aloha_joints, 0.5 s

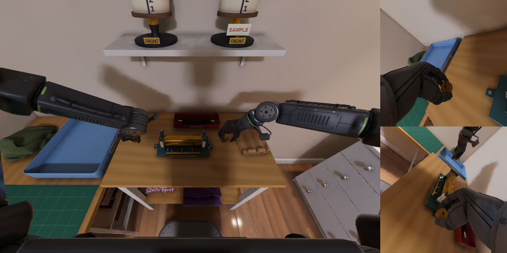R joints 99 59 -115 112 112 -41 -41, 453 -164 129, 1 -1 -100, 19 98 -1, 19, tips 13 24 104, 20 55 105, 5 56 105, -8 34 48, -18 35 43. L joints 119 37 -140 124 68 -81 146, 453 241 130, 0 0 -100, -50 -87 0, 19, tips 13 -23 104, 19 -55 105, 5 -54 105, -8 -34 48, -18 -34 43. Torso joints 719. Base. Head 0 49. Camera 131 0 587, 66 0 -75, 0 -100 0
[2.078, 0.644, -2.441, 2.163, 1.194, -1.415, 2.548, 0.24, 0.013, -0.023, 0.104, 0.019, -0.055, 0.105, 0.005, -0.054, 0.105, -0.008, -0.034, 0.048, -0.018, -0.034, 0.043, 1.734, 1.029, -2.011, 1.948, 1.956, -0.720, -0.719, 0.24, 0.013, 0.024, 0.104, 0.020, 0.055, 0.105, 0.005, 0.056, 0.105, -0.008, 0.034, 0.048, -0.018, 0.035, 0.043, 0.719, 0.000, 0.000, 0.000, 0.002, 0.852]

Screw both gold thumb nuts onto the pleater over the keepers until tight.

[2.065, 0.271, -2.392, 1.779, 1.643, -1.430, 2.658, 0.05, 0.015, -0.040, 0.099, 0.019, -0.046, 0.102, 0.004, -0.046, 0.102, -0.009, -0.035, 0.047, -0.018, -0.035, 0.043, 1.648, 0.700, -1.849, 1.591, 2.214, -0.996, -1.141, 0.05, 0.015, 0.041, 0.099, 0.019, 0.046, 0.103, 0.005, 0.048, 0.102, -0.009, 0.035, 0.047, -0.018, 0.035, 0.043, 0.719, 0.000, 0.000, 0.000, 0.004, 0.851]
